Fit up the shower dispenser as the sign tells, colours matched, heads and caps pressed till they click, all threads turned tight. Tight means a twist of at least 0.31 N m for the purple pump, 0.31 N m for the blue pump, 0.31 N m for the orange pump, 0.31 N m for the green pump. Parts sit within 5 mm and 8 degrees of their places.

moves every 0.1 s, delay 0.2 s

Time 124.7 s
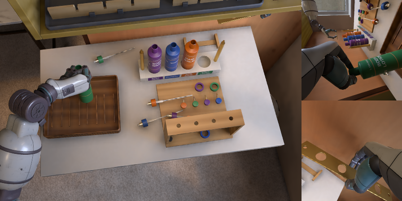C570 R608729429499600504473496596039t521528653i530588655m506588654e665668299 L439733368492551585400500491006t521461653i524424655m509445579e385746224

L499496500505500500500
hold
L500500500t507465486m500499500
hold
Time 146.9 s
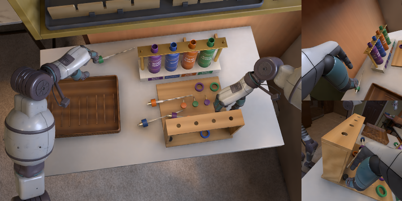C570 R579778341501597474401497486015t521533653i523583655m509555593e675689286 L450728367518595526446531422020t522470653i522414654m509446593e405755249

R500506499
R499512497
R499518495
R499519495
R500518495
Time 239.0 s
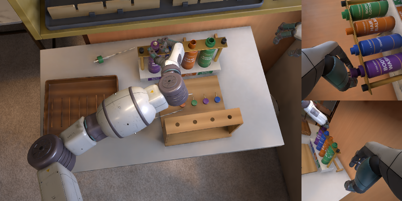C570 R625728388477595520427469562047t521524654i530592655m505592655e694674257 L508738394436542564430504428014t521466653i523418654m509444578e425732289

L500494501
L500491500t503488497i502513497
Lt501493498i501508498e498494503
L500497499t501495499i501506499
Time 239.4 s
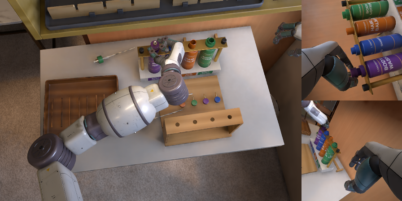C570 R625729388477595520427469562047t521524654i530592655m505592655e694674257 L508737394436543564430503428014t522466653i523418654m509444578e425731289

Lt500494499
hold
hold
L500500500
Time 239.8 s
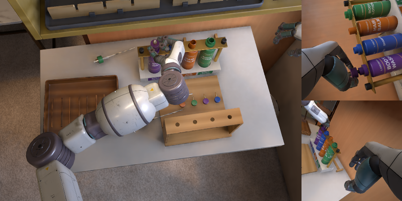C570 R625728388477595520427469562047t521524654i530592655m505592655e694674257 L508735394436543564430503428015t523467653i523418655m509444578e425730290

hold
L500500500498500500500
L500501500495500500500
L500502501494500500500
L500504501495500500500
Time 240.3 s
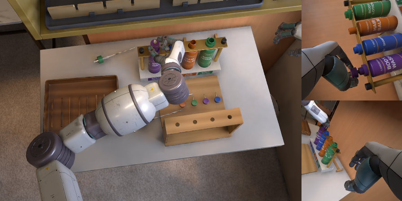C570 R625728388477595520427469562047t521524654i530592655m505592655e694674257 L508735394436544563430502428015t523467653i523418655m509444578e425729291

L500506500
L500507500
L500507500
L500506500
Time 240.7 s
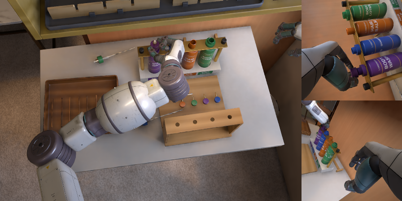C570 R625728388477595520427469562047t521524654i530592655m505592655e694674257 L508737394436547561430498428015t523467653i523418655m509444578e426729291

L500506500t500492498i501509498
Lt501491498i502511497
Lt502489498i502512497
Lt503487497i502513496
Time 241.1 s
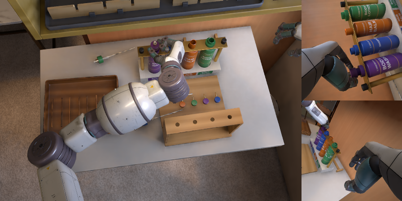C570 R625728388477595520427469562047t521524654i530592655m505592655e694674257 L508737394436547561430498428015t521467653i523418655m509444578e426730291

Lt503485496i502515496
hold
hold
L499504502
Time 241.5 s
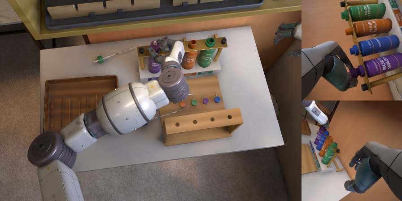C570 R625728388477595520427469562047t521524654i530592655m505592655e694674257 L508738394436547561430498428015t521467653i523419654m509444578e426730291

L499504503
L499504504
L499504504
L499504504
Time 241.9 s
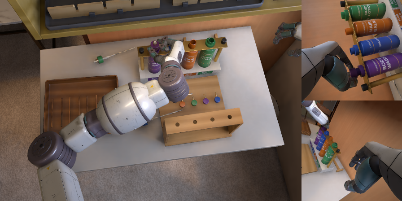C570 R625728388477595520427469562047t521524654i530592655m505592655e694674257 L508738394436547561430498428015t521466653i523419654m509444578e426730291

hold
L500501501t502488498i502513497
L500499498t502489498i502511498
L500500498t502487497i502513497
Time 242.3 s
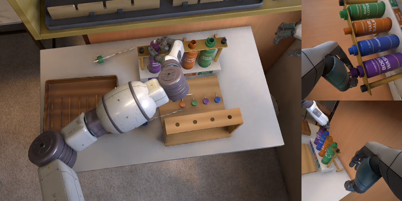C570 R625728388477595520427469562047t521524654i530592655m505592655e694674257 L508739395436547561430498428015t522467653i523419654m509444578e426730291

Lt501489497i501511497
Lt500494499i500506498
hold
L500500499t501494499
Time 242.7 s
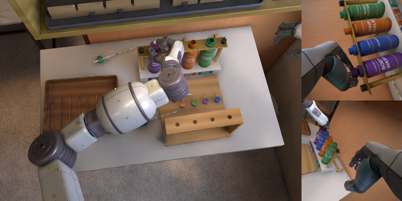C570 R625728388477595520427469562047t521524654i530592655m505592655e694674257 L508739395436547561430498428015t522467653i523419655m509444578e426730291

hold
hold
hold
Rt500499500i499502500m500499499
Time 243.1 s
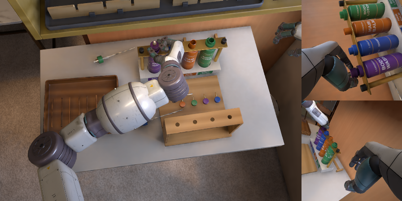C570 R625728388477595520427469562047t521524654i530592655m505592655e694674257 L508739394436547561430498428016t522468653i523418654m509444578e426730291

Rt500491501i498511501m501488493
Rt500478501i495524501m501473475
Rt500472500i493527499m502467454
Rt500472497i494524496m503478450
Ri496514497m502492469
Rm501499487
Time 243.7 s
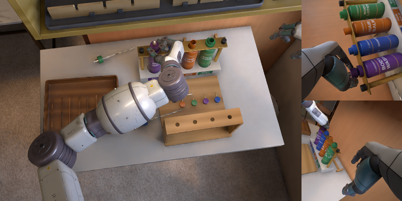C570 R625728388477595520427469562069t521499655i524619655m507558616e694674257 L508739394436547561430498428016t522468653i523418654m509444578e426730291

Rm500500496
hold
hold
R494504497499499500500t500508501i500497501 Lt500496499i500503499
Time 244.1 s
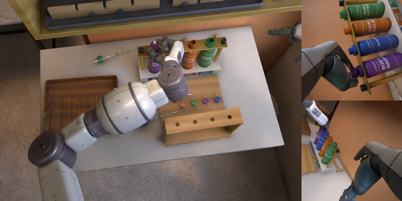C570 R625728388477595520427469562085t521486652i521629653m509555593e694674257 L508739394436547561430498428016t522468653i523418654m509444578e426730291

R487509493498496500500t500512502i500494502 Lt499500500i500501500
R475517487495493499500t500513501i500491502 Lt500501500i500499500
R465523482493490498500t500512500i500490501
R458527478492488498500t500511500i500490500e492501518 Lt500501500i500499500
R457529478492487498500t500510500i500490500 L500499501t500501500i500499500
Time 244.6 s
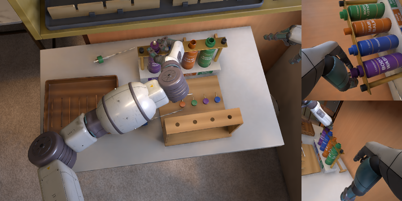C570 R620732385476596516424472559070t521498653i521623655m509555593e693675259 L508739394436547561430498428017t522469653i523417655m509444578e426730291

R457528478491487498500t500509497i500490500 L500493500t500504500i499496500
R457528478491487498500t501510489i500490496 L499484500500500499500
R457529478490486497500t502511483i500491492e483504529 L495473500498501495500m500501504e493486503
R457530477490485497500t502508484i501491487e480505533 L490466500495501491500i500498500m500501507e488482502
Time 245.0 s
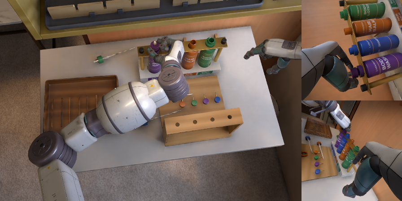C570 R603743375478598501414480548050t522511653i521609655m509555593e689676267 L508738395436547561430498428020t522470653i523415655m509444578e426730291

R456528478490485497500i503492484e477506535 L484465499493501487500m500499508
R456529478489485497500t501502496i502496492e474509536 L480474498492501484500m500500508
R455530478489485498500i501497495e471511537 L477479497492501482500m500500507
R455528478490485498500t500503499i500499502m500500499e468511538 L475480496492501481500m500500503
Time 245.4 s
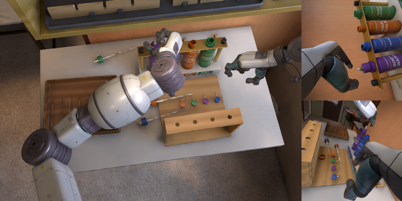C570 R586755366483597484406489531031t524523635i523595641m509555593e681678280 L505726394442557559429502429024t522473653i522412655m509445585e422724292

R456530477490485498500t499500500i500499498e467513536 L470488491491500481500m500500502
R456529478491486497500t499500502i500499499e465515534 L465492486491500482500m500500502
R455528478491487498500t500502501i501496498m500499497e463515533 L459497480491500482500
R455529477492487498500t501500500i500500499m500500501 L455502476491500482500
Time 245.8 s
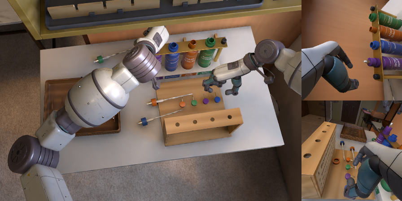C570 R568767356492594467401495512028t524525633i524592637m509555593e669683294 L496720392460576552430511429024t522473653i522411655m509445591e413723286

R457530477492488498500t501502498i501498498m500500501 L452508473491500482500
R460527479493489498500t500499499i500502500 L450507474492500481500
R470520484494492498500e468513519 L450510475492499481500
R480513489496495499500e478507513 L449512476491499482500
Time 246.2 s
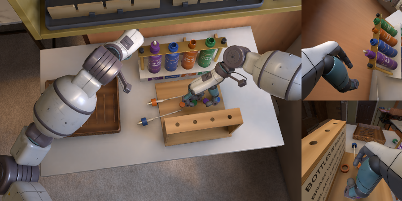C570 R549780345503589454400499492025t524526633i525590634m509555593e650692309 L477721381484590540435521427024t522473653i522411655m509445593e393726266

R491505495t500499500 L450513477491499482500
R497504497499499500500 L452514479492499483500
L463511485494499487500
L476508490496499492500
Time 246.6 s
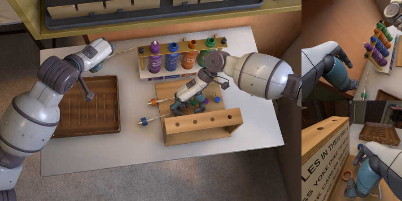C570 R542785340507587450401500485027t524525633i525592635m509555593e644694313 L458725371508595530442529424024t522473653i522411655m509445593e381726246

R500500501 L489505496498499496500
L496502499
hold
hold
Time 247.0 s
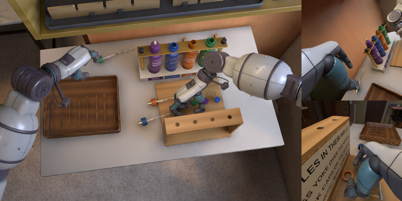C570 R542785340508586450401500485028t524525633i525592635m509555593e644695313 L450728367517595526446531422024t522473653i522411655m509445593e378726239

hold
R500505497
R501511494
R502516490
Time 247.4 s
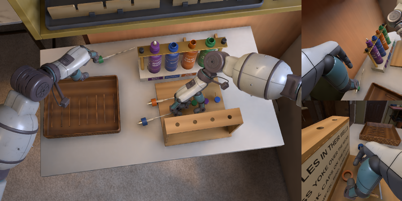C570 R542785340507586450401500485028t524525633i525592635m509555593e644695313 L450728367517595526446531421024t522473653i522411655m509445593e378726239

R502517490
R502514491
R501510494
R500506497
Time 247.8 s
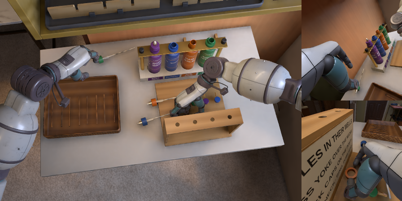C570 R543791337508586450401500485028t524525633i525592635m509555593e645698311 L450728367517595526446531421024t522473653i522411655m509445593e378726239

hold
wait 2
Rt500503500i500497500
Rt500505500i500495500
hold
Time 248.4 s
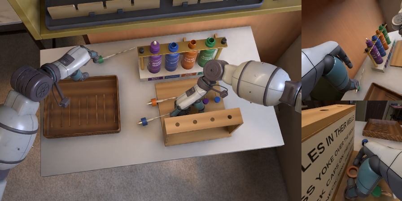C570 R542793336507586450401500485027t524525633i525591635m509555593e645699311 L450728367517595526446531421024t522473653i522411655m509445593e378726239

Rt500504500i501495500 L500500500
Ri500496500
Rt500499500i500500501
R500501499t499500500i500499500m500500499
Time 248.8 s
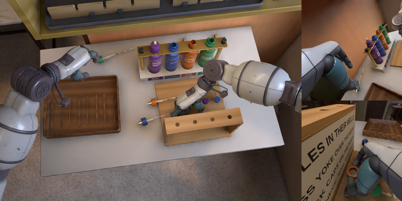C570 R543793336507586450401500485020t525529633i525585635m509555593e645699311 L450728367517595526446531421024t522473653i522411655m509445593e378726239

Rt500503499i501497499m500500496
Rt500505499i501495498
Rm500500496
Rt500506499i501493498m500500496
Rm500500496
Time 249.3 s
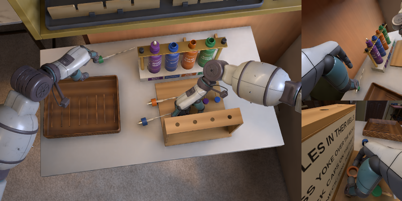C570 R543793336508586450401500485019t525530633i526584635m509555589e645699311 L450728367517595526446531421024t522473653i522411655m509445593e378726239

Rm500500496
Rm500500496
hold
R500500500m500500496
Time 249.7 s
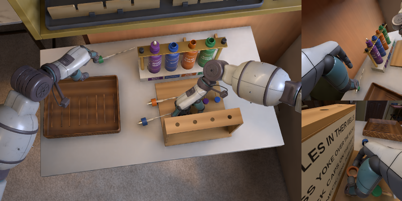C570 R543793336508586450401500485018t525531633i526584635m509555584e645699311 L450728367517595526446531421024t522473653i522411655m509445593e378726239

R500494500e501493501
R500485502500501500500
R499473511500506499500t500503499i501495499m500501499
R500465520500511498500t500501499i500497499m500501500
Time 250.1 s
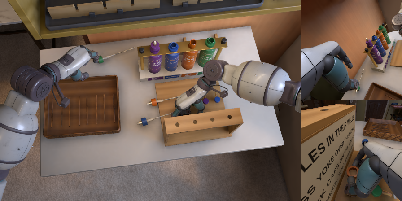C570 R543791336508586450401500485018t525531633i526584635m509555579e645697311 L450728367517595526446531421024t522473653i522411655m509445593e378726239

R500461528499515498500m500500502e509478498
R501461532499518498500e509476498
R501461535499519498500m500500503e508477498
R501460536499518499500e508479497
